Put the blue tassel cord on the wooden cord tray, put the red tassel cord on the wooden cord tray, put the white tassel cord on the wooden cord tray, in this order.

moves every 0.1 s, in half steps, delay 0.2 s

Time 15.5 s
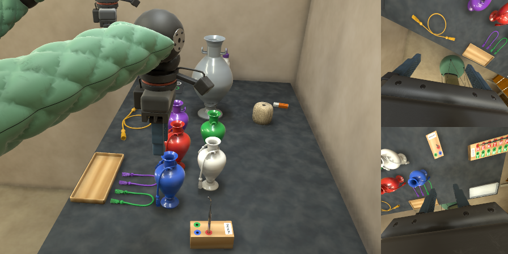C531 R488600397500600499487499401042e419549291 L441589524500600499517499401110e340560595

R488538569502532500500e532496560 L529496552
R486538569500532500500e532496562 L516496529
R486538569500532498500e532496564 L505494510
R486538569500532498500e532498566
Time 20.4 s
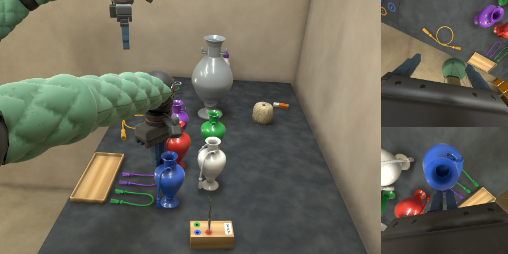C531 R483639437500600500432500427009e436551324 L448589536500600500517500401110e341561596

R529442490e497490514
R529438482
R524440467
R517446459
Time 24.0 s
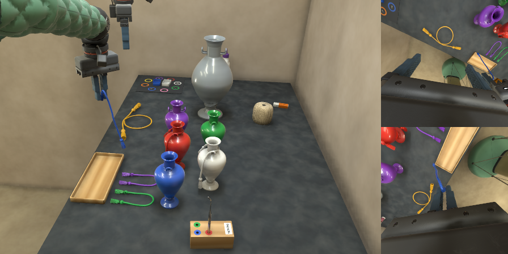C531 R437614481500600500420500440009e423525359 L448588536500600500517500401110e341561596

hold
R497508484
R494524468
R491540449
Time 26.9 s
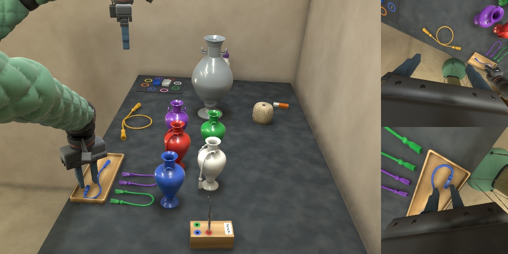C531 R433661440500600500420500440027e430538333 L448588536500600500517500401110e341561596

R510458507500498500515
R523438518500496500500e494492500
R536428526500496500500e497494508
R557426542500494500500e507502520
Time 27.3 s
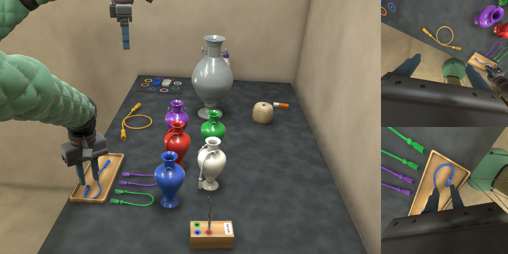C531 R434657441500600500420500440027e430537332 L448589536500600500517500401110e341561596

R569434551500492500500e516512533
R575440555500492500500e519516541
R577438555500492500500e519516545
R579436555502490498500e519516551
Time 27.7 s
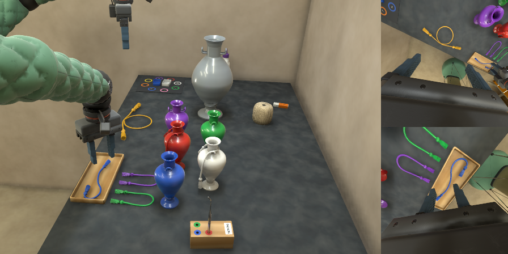C531 R445643449500600500423500436042e429536335 L448588536500600500517500401110e341561596

R575438555502490498500e518516555
R577436555500492498500e520518561
R577440557500492498500e522522568
R577456555500492500500e523528572
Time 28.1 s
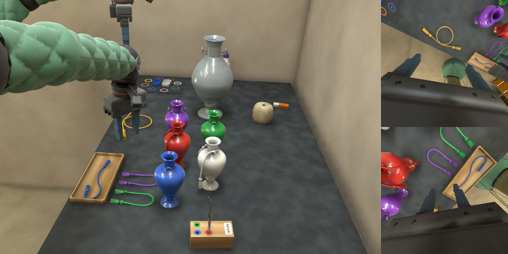C531 R463629462500600500428500431042e432537346 L448588536500600500517500401110e341561596

R578472557500490500500e525536578
R563492546500492498500e526538570
R548502535502494498500e522536556
R525504516
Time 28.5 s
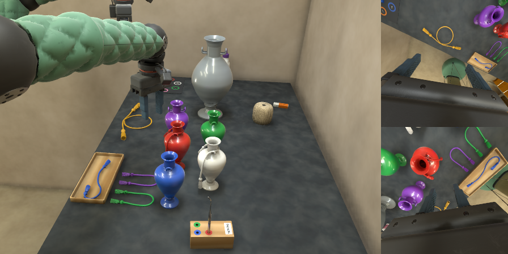C531 R480622475499600499432499426042e436542359 L448589536500600500517500401110e341561596

hold
R498496496500500498500
hold
R498498498
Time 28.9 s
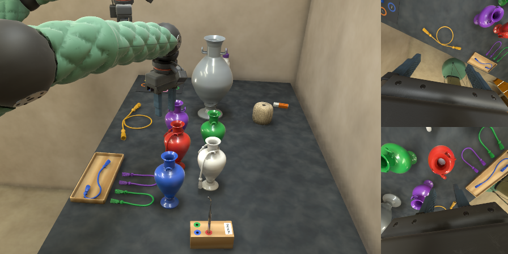C531 R484623478500600500434500425042e437544361 L448588536500600500517500401110e341561596

hold
R498506498
R498516498
R498534498
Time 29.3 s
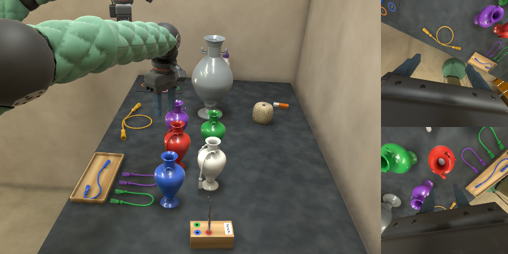C531 R484623478500600500434500425042e437544362 L448589536500600500517500401110e341561596

R496550498
R496560496
R498552496e517532517
R500544496
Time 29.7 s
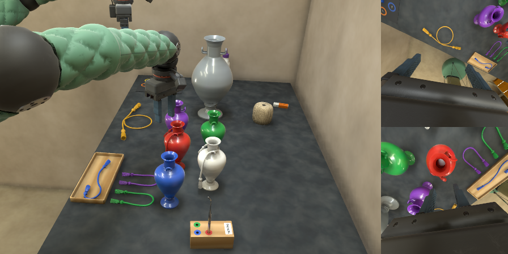C531 R484631478500600500434500425042e440548362 L448588536500600500517500401110e341561596

R498534496
R500526496
R500518496
R500510496
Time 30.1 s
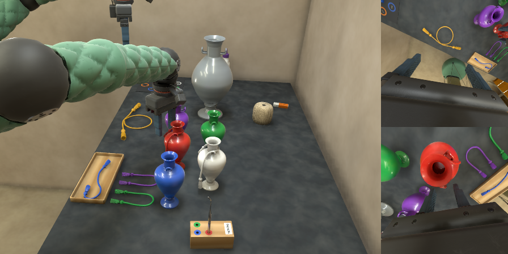C531 R484640478500600500433500425042e441551362 L448589536500600500517500401110e341561596

hold
R498498498
R498498498500500500460
R498498498500500500460
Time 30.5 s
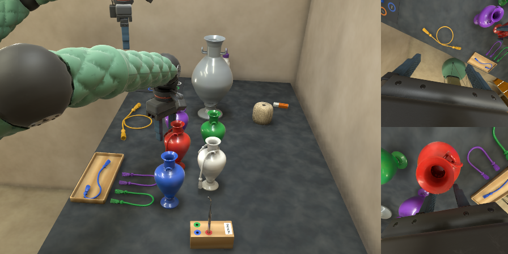C531 R485643477500600500434500425042e442552362 L448589536500600500517500401110e341561596

R498496498500500500460
hold
hold
hold
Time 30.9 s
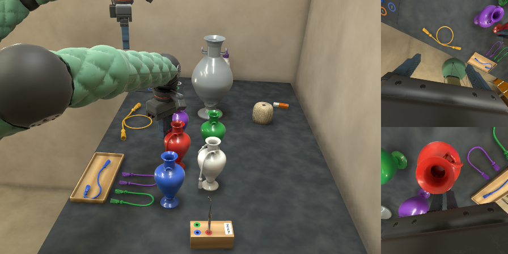C531 R485643477500600500434500425009e442552363 L448589536500600500517500401110e341561596

hold
hold
hold
hold
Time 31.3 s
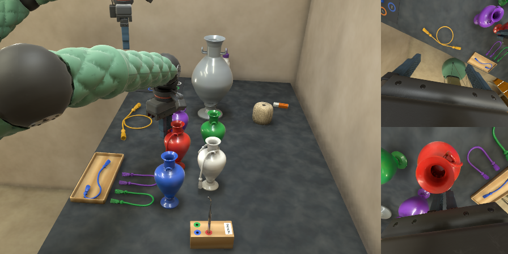C531 R485643477500600500434500425009e442552363 L448588536500600500517500401110e341561596

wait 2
R500490500
R504480500
R510470503
R516462503
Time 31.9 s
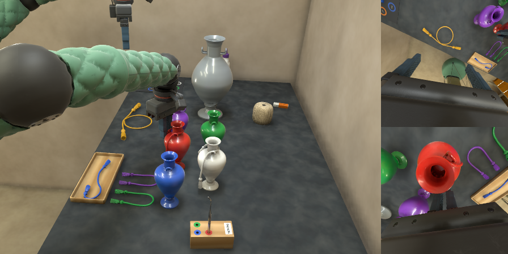C531 R485643477500600500434500425009e442552363 L448589536500600500517500401110e341561596

R524454502e499502520
R528448498e499500520
R531442490e499500514
R529438480e500500504
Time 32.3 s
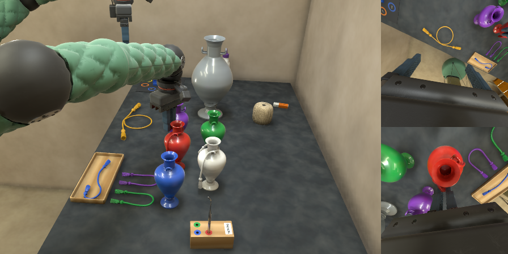C531 R488636478500600500434500425009e441551364 L448589536500600500517500401110e341561596

R526440470e500500494
R519444461e499496486
R507448454e495492478
R493452449e494488472
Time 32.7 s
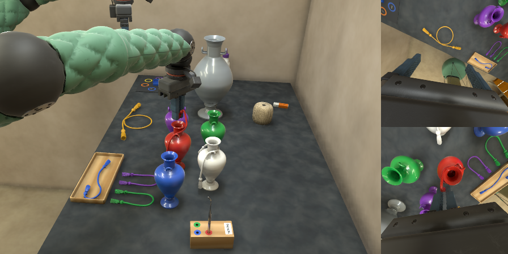C531 R495623474500600500434500425009e439547360 L448588536500600500517500401110e341561596

R477454448
R465454454
R452456463
R442460474500502500500
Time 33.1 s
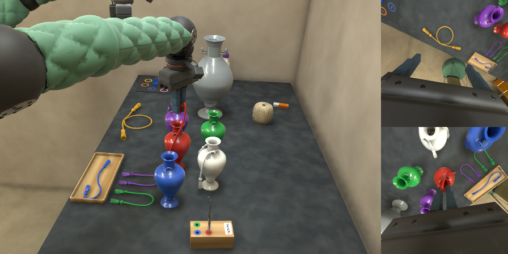C531 R493613464500600500434500425009e435541350 L448588536500600500517500401110e341561596

R431466490500504500500e483476489
R422474503e482476501
R415482517500506502500e485478513
R412492524500508502500e489482521
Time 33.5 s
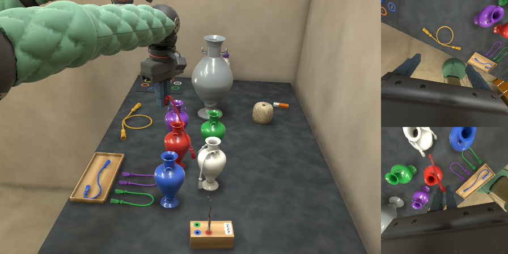C531 R481606461501600500432501426009e430534344 L448588536500600500517500401110e341561596

R414502533500510500500e492484530
R407512536500510500500e492486536
R407518540500510500500e493488542
R407522540500510502500e493488546
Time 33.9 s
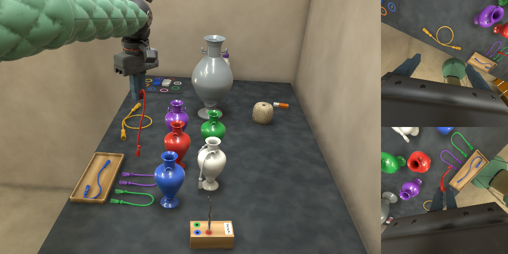C531 R463606467501600500428500431009e426528347 L448588536500600500517500401110e341561596

R415520537502512500500e493488546
R422518533502510500500e493490542
R436514526502508500500e498496538
R447510521500506502500e500500536
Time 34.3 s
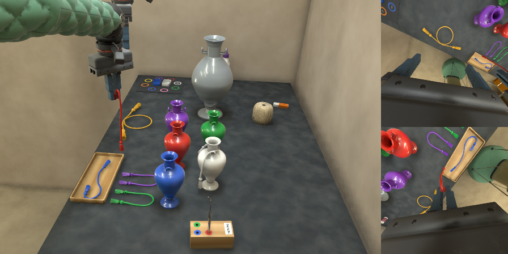C531 R445611475501600500423500437009e422524355 L448589536500600500517500401110e341561596

R461508516e500502530
R471504510500504500500e502504524
R484500503e505506516
R492498499e507508512
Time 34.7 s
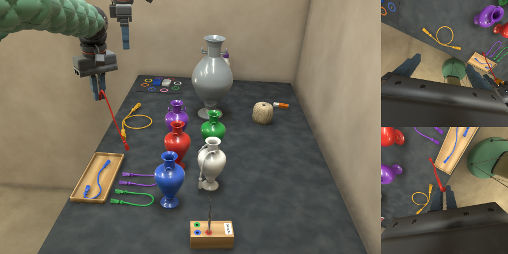C531 R435614480500600499421500439009e420522359 L448589536500600500517500401110e341561596

Re509510511
hold
hold
hold
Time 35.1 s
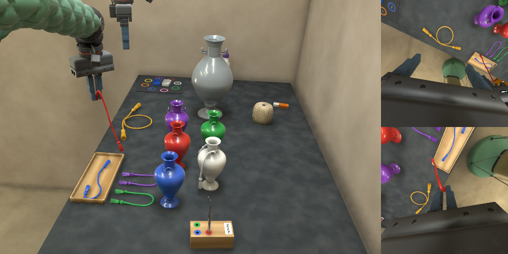C531 R434614480500600500420500440009e420522359 L448588536500600500517500401110e341561596

hold
hold
hold
R497510484
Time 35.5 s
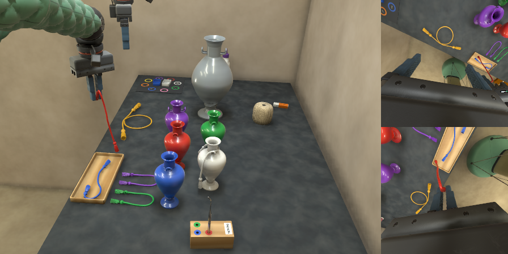C531 R434614480500600500420500440009e420522359 L448589536500600500517500401110e341561596

R498524470
R497542452
R496552440e518520467
R496558436e516520465
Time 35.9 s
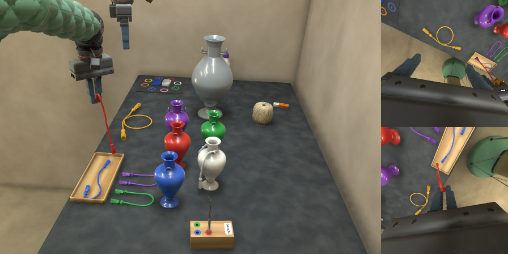C531 R434616478500600500420500440009e421522357 L448589536500600500517500401110e341561596

R496558436e516522467
R496560440e518524469
R496560444e520526473
R497562448e521526479
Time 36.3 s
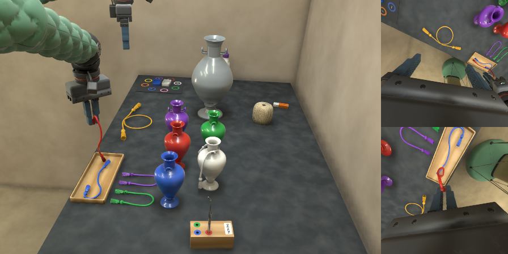C531 R433630464500600500420500440009e423526346 L448588536500600500517500401110e341561596

R497564450e521528481
R497562452e521528483
R495562452e521530483
R497562452e521528485
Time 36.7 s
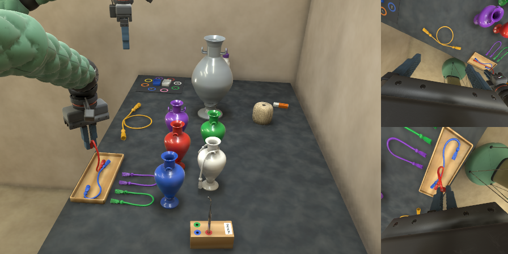C531 R433642455500600500420500440009e425529342 L448588536500600500517500401110e341561596

R497560454e519528487
R498548462e517526491
R498534472e514522495
R497516484e512514501
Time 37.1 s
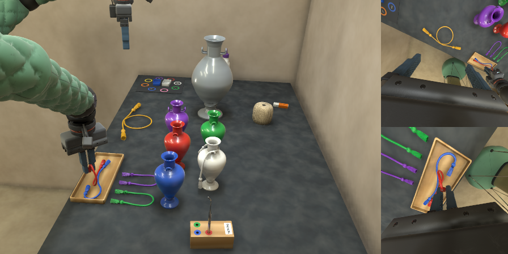C531 R432657444500600500420500440009e428534337 L448589536500600500517500401110e341561596

Re510510505
hold
hold
hold
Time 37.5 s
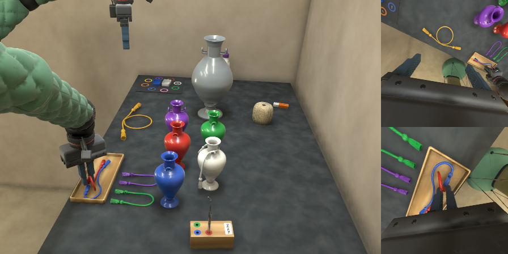C531 R432660441500600500420500440009e429535336 L448588536500600500517500401110e341561596

R498498498500500500518
hold
hold
hold
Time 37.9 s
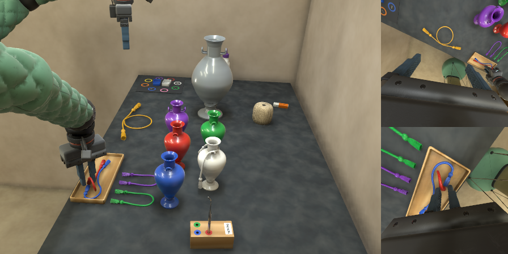C531 R432661441500600499420500440026e429535336 L448588536500600500517500401110e341561596

hold
R500496498
hold
hold
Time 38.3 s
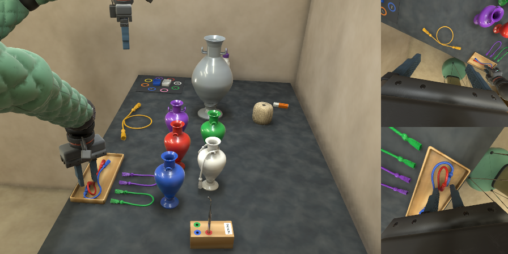C531 R432660441500600499420500440027e429535336 L448588536500600500517500401110e341561596

hold
hold
R498494498
R504480500
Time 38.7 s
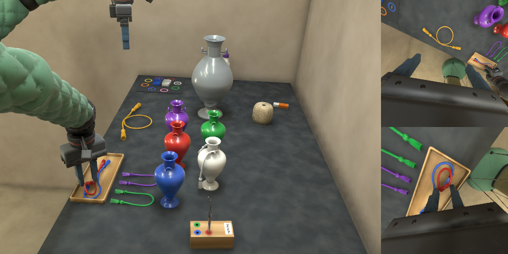C531 R432660441500600499420500440027e429535336 L448588536500600500517500401110e341561596

R512460501502500500515
R532440504e495498486
R554430507500498500500e497500488
R575430515e506508498
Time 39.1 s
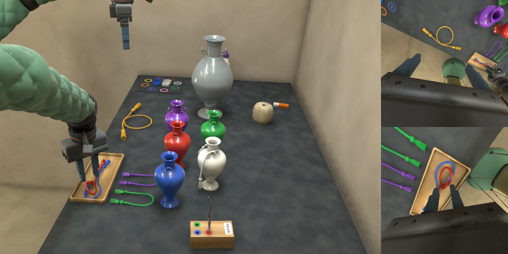C531 R434655442500600500420500440033e428534334 L448589536500600500517500401110e341561596

R591438518500498500500e514516505
R599442518e517520513
R599442518e519520519
R597440520500498498500e520520525
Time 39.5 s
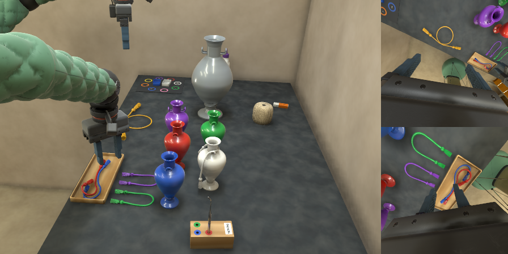C531 R451642445500600500421500439042e427534332 L448588536500600500517500401110e341561596

R599438520e522520531
R599442518e522520537
R599442518500498500500e523522544
R599452518e527526550
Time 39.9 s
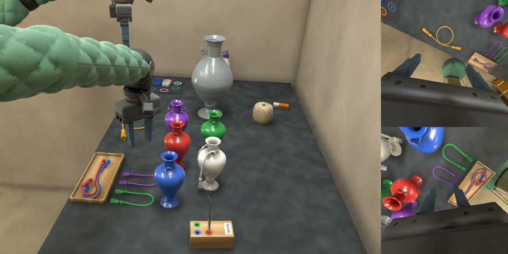C531 R475628450500600500421500438042e430537336 L448588536500600500517500401110e341561596

R603464521500498498500e530534556
R607484519e536544562
R605496519500498498500e538550569
R589506516e534550562
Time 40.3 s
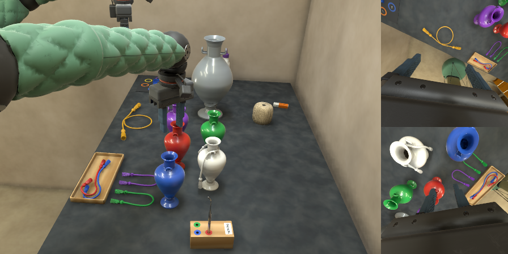C531 R496621454500600500422499437042e435541345 L448589536500600500517500401110e341561596

R563508512e527542552
R532504504
hold
hold
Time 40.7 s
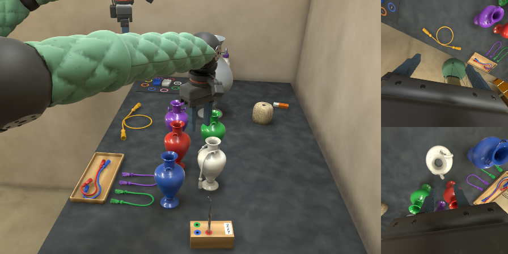C531 R511623457499600500422499437042e439547352 L448589536500600500517500401110e341561596

hold
R498512498500498500500
R498528500
R498546500500498500500
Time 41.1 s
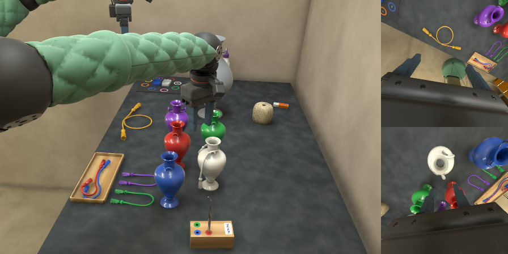C531 R511623457500600500423500437042e439547353 L448588536500600500517500401110e340561596

R496554498500496500500
R496554498
R496548496502498500500e517532515
R498540496
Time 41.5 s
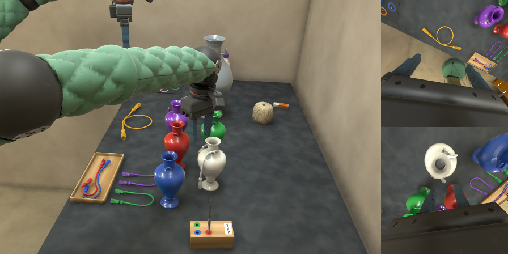C531 R510634457500600499424499435042e442553353 L448589536500600500517500401110e341561596

R500530496
R500522496
R500514496
R498506496
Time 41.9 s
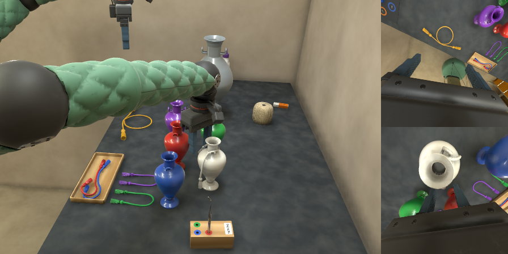C531 R511642457500600500424500434042e443555353 L448588536500600500517500401110e341561596

R498500498
hold
R498496498500500498460
R498496498500500498460
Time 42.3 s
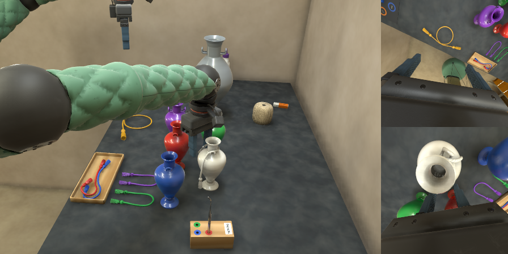C531 R511643457500600500424500435042e444556353 L448588536500600500517500401110e341561596

R498496498500500500464
hold
hold
hold
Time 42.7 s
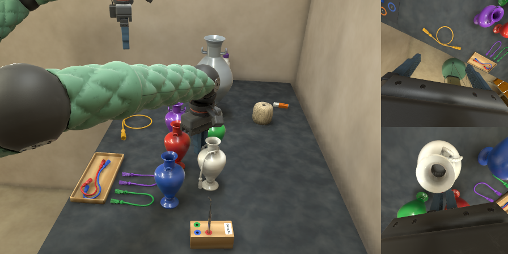C531 R511643457500600500424500434009e443556353 L448588536500600500517500401110e341561596

hold
hold
R500488500
R504480500
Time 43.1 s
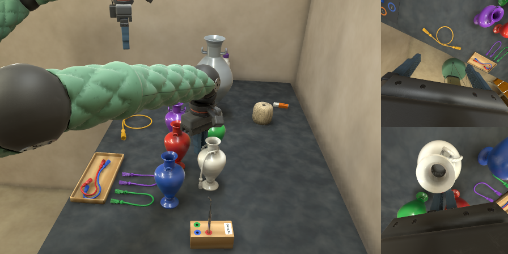C531 R511643457500600500424500434009e443556353 L448589536500600500517500401110e341561596

R512470501
R518462499
R522454497
R526448494e502502526
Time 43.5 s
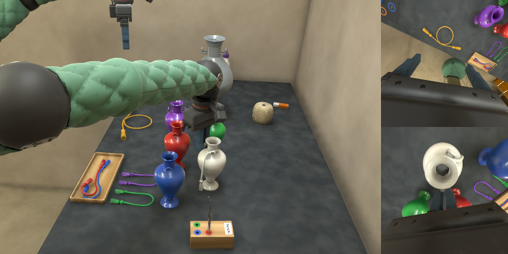C531 R513638458500600500424500434009e443555354 L448588536500600500517500401110e341561596

R529442486
R528436476
R520440465
R513446457
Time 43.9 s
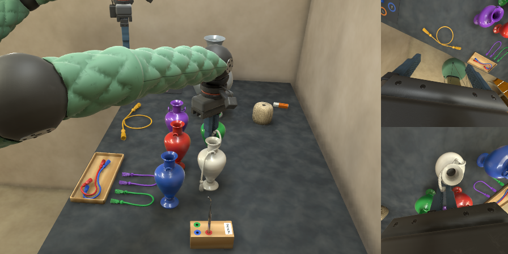C531 R519628456500600500424500435009e442553355 L448589536500600500517500401110e341561596

R501448452
R485450451
R469450452e484478469
R457450457
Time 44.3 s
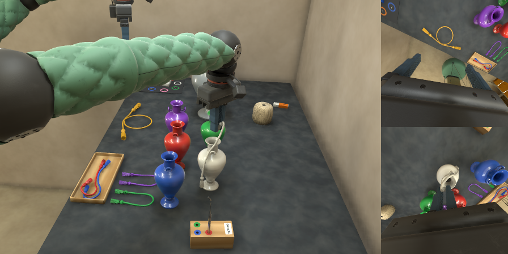C531 R520617446500600500424500435009e439549347 L448589536500600500517500401110e340561596

R450446467
R449440477
R453432487
R456426495e482472503
